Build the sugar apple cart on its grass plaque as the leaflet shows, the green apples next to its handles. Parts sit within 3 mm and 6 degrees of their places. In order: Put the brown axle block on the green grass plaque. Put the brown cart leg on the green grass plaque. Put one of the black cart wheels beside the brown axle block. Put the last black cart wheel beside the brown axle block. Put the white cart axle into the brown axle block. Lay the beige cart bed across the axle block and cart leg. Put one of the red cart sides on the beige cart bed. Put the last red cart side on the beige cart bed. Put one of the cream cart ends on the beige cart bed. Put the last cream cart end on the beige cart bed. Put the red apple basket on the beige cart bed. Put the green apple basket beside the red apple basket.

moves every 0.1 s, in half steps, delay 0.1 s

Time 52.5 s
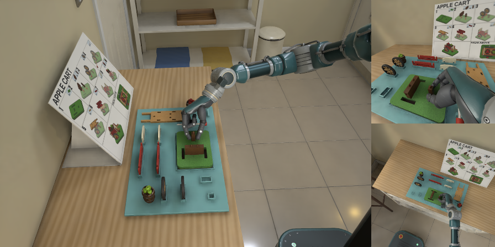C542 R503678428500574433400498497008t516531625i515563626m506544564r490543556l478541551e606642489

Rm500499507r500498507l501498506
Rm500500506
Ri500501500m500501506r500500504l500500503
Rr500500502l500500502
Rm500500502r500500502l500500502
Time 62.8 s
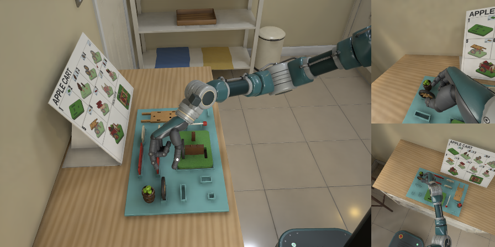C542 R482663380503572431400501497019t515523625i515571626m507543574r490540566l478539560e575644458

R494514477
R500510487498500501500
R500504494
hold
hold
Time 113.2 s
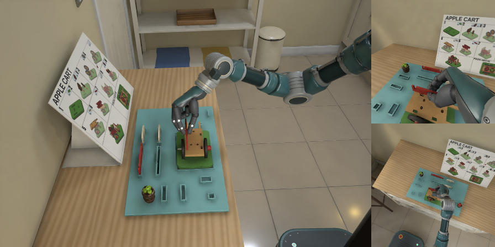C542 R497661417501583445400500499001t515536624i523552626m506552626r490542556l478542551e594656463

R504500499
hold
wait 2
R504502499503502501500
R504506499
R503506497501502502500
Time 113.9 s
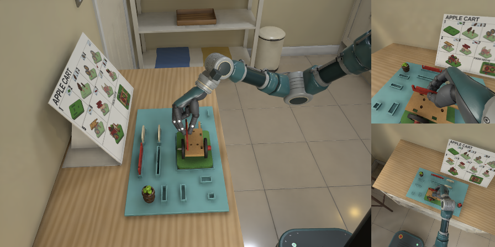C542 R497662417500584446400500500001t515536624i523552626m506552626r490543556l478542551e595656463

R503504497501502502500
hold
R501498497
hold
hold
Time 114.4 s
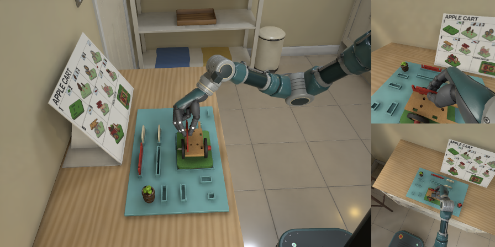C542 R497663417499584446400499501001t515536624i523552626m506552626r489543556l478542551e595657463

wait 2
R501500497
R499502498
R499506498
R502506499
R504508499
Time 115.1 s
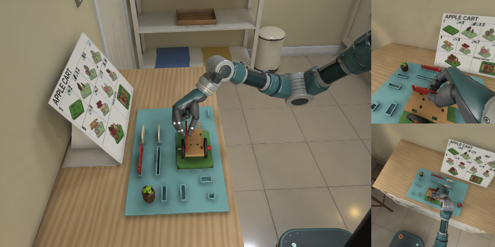C542 R497664417499584446400499501001t515536624i523552626m506552626r489543556l478542551e595657463

R504506499
R501508497
R501506497
Ri499495499
hold
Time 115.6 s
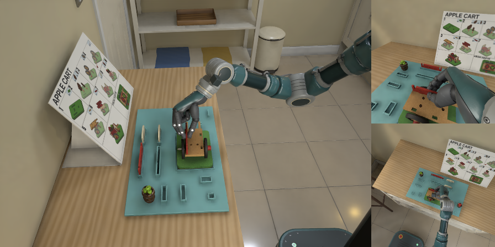C542 R497665417499584446400499501001t515536624i523552626m506552626r489543556l478542551e596657463

hold
hold
Rt500505499i500498499m500497499
Rt499500500i500501500m500499500
Rt500499500m500501500
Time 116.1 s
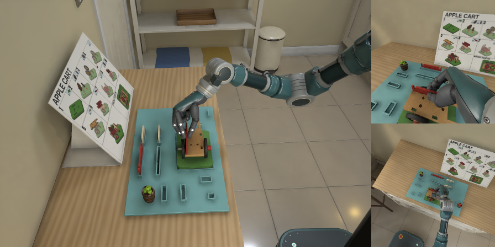C542 R497665417499584446400499501002t515536625i524552626m507553626r489543556l478542551e596657463

Rt500499500i500502501m500502500
Rt500498500i500502500m500503500
Rt500497500i499503500m500503500
Rt500492499i499512500m500510499r500498504l501498502
Rt500487500i500516500m500514499r500499503l501497503
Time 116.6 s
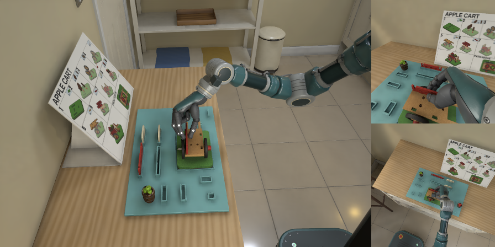C542 R497666417499584446400500501011t515532624i523557626m507558626r490543556l478541551e596657463

Rt500491500i500514500r500498507l501498505
Rt500496500i500506499r500500504
Rt500501500i500501499r500500504l500500503
Rr500500502
R501490497r500500502l500500502
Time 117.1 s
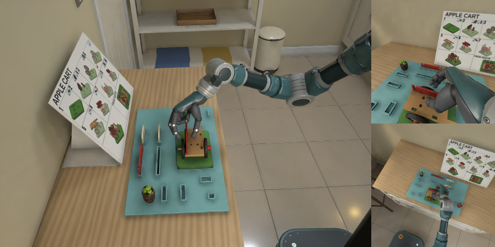C542 R497665417499584446400499501031t515524624i523569625m507569625r490541563l478539557e596657463

R504474499r500500502
R499458496l501500502
R490452495r500499501
R467462491r500499501
R439480483
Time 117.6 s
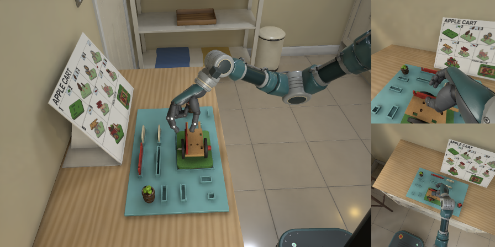C542 R495657417499584446400499501030t515524624i523569625m507569625r490541565l479539559e593655463

R418500478500498500500
R413516476
R415530477500498500500
R420540478
R427544479500500500500
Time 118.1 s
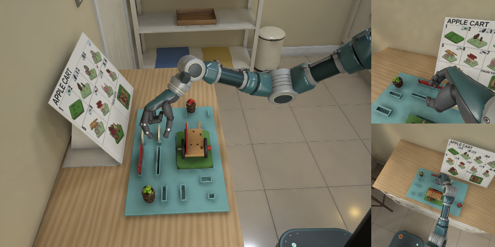C542 R472662411501584446400500499030t515524624i523569625m507570625r490540566l479539559e574645452

R438544480
R456538484
R475532490
R489522493
R495510498
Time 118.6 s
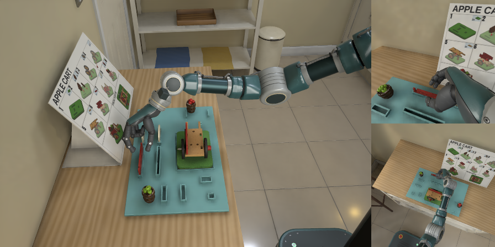C542 R461671408502584446400501498030t515524624i523569625m507570625r490540566l479539559e567640445

R499504496
hold
R503500497
hold
hold
hold
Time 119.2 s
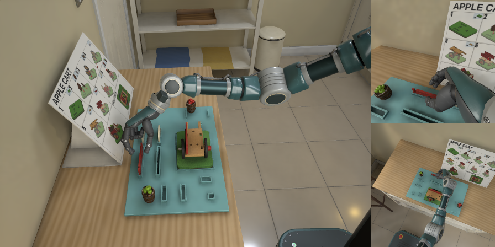C542 R461672407501584446400500499030t515524624i523569625m507570625r490540566l479539559e567639444

R503510497t500505500i500495500m500496500
R502522495
R504526492t500505500i500495500m500496500
R504518492t500504500i500495500m500495500
R502508495t500504500i500495500
Rt500504500i500495500m500495500
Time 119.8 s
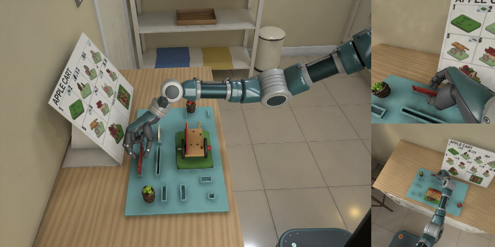C542 R461676406501584446400500499019t515530624i523564626m507565625r490540566l479539559e567640442

Rt500504500i500494500m500495500
R504498499t500504500i500495500m500495500
Rt500504500i500494500m500495500
Rt500504500i500494500m500495500
Rt500504500m500495500
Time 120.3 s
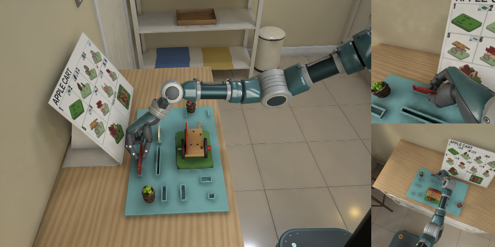C542 R461677406501584446400500499004t515536624i524555626m507556625r490540566l479539559e567640442

Rt499500500i500499499m500495500
Rt500505498i499497498m499499499
Rt501510496i499495498m499498498r500500497l500500498
R504496499t501511496l501500497
R504478499m500497498r500500497
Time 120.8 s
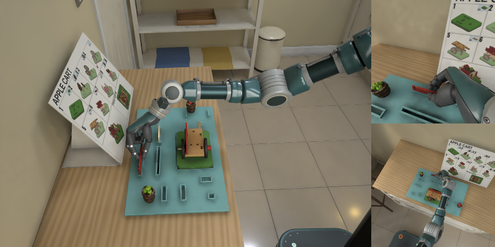C542 R461677406501584446400500499002t515537624i524553625m506554625r490540565l479539559e567640442

R504458499r500500497l501501497
R510444499
R522442503r500500497l500500498
R545442507r500501497l500500498
R566440513
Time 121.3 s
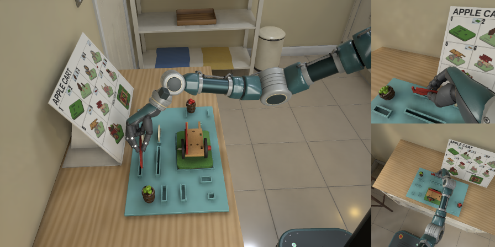C542 R464665407501584446400500499001t515538624i524553626m507554625r490540560l479539554e569642447

R584448517t501508498r500501497l500501498
R591456518
R598470518497500499500
R600478518t501509497r500501499l500501499
R602490519
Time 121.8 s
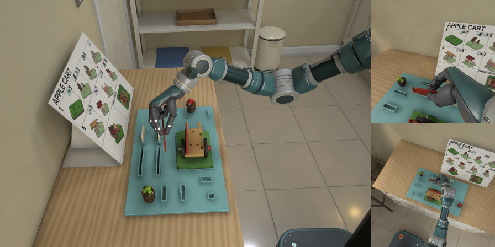C542 R486654412500584445400500500001t515537624i524552626m507554625r490541557l478540552e584652459

R598500520
R586516516
R570528513
R545534507500500500500
R522530503
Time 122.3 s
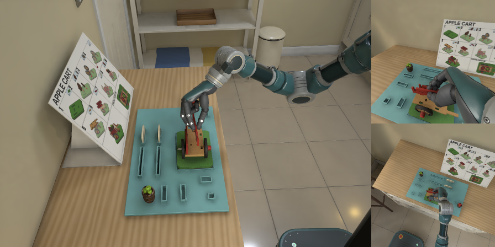C542 R507657417500583445400500500001t515538624i524553626m507554625r490542557l478541551e602658466

R508520499
R504510499
hold
hold
hold
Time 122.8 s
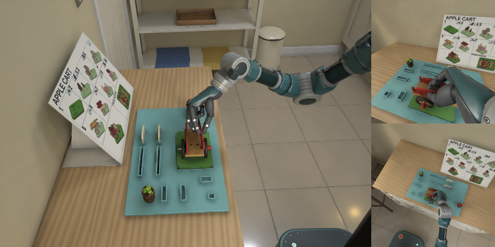C542 R509661418500583445400500500001t515538624i524553626m507554625r490542557l478541551e604659466

R503504497500506500500
R504506499498510501500
R505506496496512501500i498494498r500501499
R503504497496510501500
R503504497498508501500
hold
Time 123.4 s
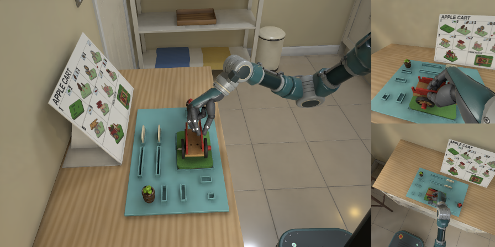C542 R509663417495582443400499508001t515537624i524552626m507554625r490543556l478541551e607661465

R503500497500502500500
hold
hold
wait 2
R501500497498502501500
R501502497
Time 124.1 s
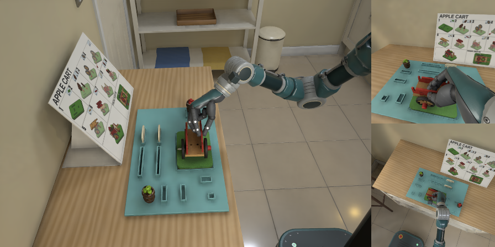C542 R509663417494582443400500510001t515537624i523552626m507554625r490543556l478541551e607662464

R501506497500502500500
R502508499
R504508499
R504506499
R502506499
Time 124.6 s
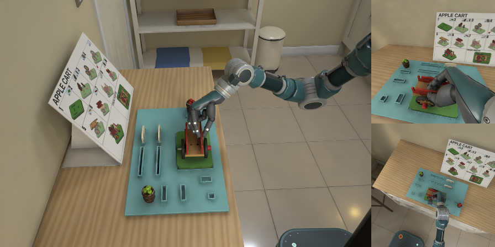C542 R509665417493582443401500511001t515537624i523552626m507554625r490543556l478541551e608662464

R501506497
hold
R501498497
hold
Rt502509498
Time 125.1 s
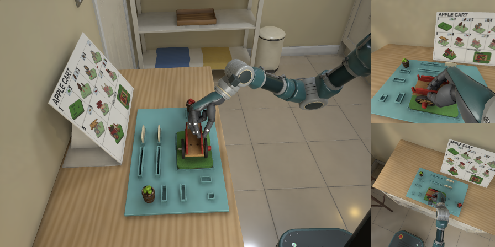C542 R509665417493582443401500511001t515537624i523552626m507554625r490543556l478541551e608662464

hold
hold
hold
hold
Rt501504499i499497499m500498499
Rt499500500i500499500m500499500
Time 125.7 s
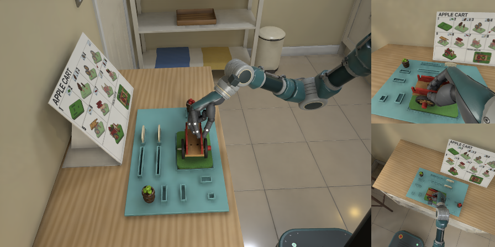C542 R509665417493582443401500511001t515537625i523552626m507555625r490543556l478541551e608662464

Rt500499500i500501500m500501500
Rt500498500i500502500m500502500
Rt500498500i500503500m500503500
Rt500497500i500503500m500503500
Rt500493500i500512500m500508500r500499504l500499502
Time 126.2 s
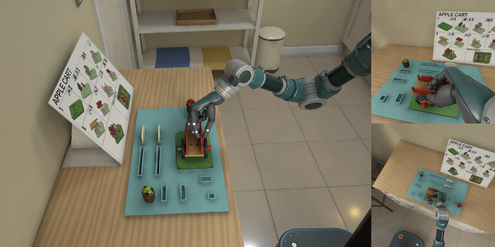C542 R509665417493582443401500511007t515534625i524555626m507558625r490543556l478541551e608662464

Rt500489499i500516500m500512500l501498505
Rt500491499i500512499r500498507
hold
Rr499500503l500500502
Rr500500502l500500502
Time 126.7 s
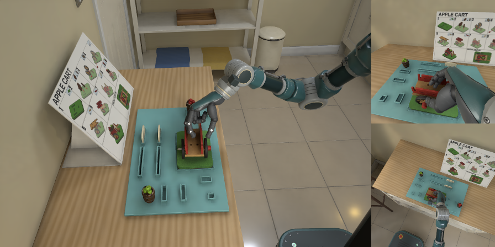C542 R509665417493582443401500511030t515524624i524569625m507569625r490541563l479539556e608662464

R502490499r500500502
R502474499l500500502
R496460501r500499501
R487454505500498500500r500499501
R467460516502496499500t500501500
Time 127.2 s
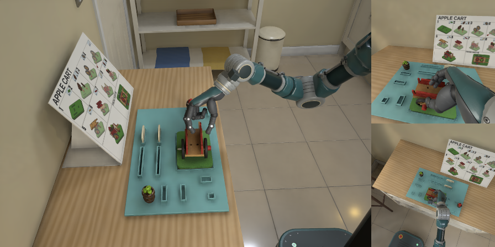C542 R507658418494582443401500511031t515524624i524570625m507570625r490540565l478539559e604660465

R441478531502494499500
R424500542504492499500
R418518544504490499500
R419530541504490501500
R421538541503492501500
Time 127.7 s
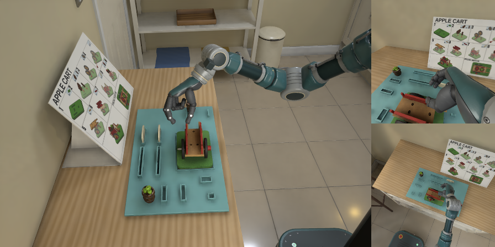C542 R489659428499583445400501503030t515524624i524570625m507570625r490540566l478539559e589651465

R428544536504494501500
R439546530504494501500
R456540520
R474530511503498501500
R488520502
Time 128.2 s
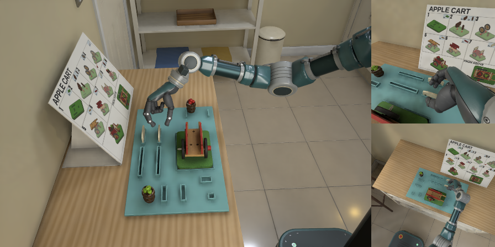C542 R474670435502584447400501498030t515524624i524570625m507570625r490540566l478539559e579645462

R496512499501500502500
R499506498
hold
hold
hold
R503512497t500504500i500496500m500495500
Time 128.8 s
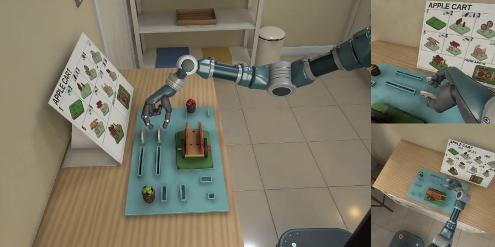C542 R473672435502585447400501498030t515524624i524570625m507570625r490540566l478539559e578645461

R502524495
R502526493i500496500m500495500
R502518493t500503500i500496500m500495500
R502510495i500496500m500495500
Rt500503500i500496500m500495500
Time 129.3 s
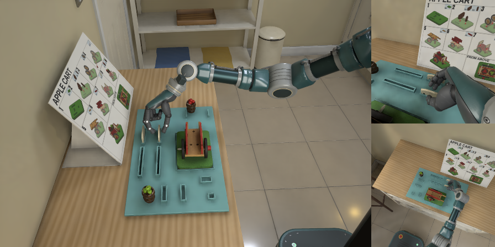C542 R473677435502585447400501498018t515529624i524563625m507562625r490540566l478539559e579646460

Rt500503500i500496500m500495500
Rt500503500i500496500m500495500
Rt500503500i500495500m500495500
Rt500503500i500495500m500495500
Rt500503500i500495500m500495500
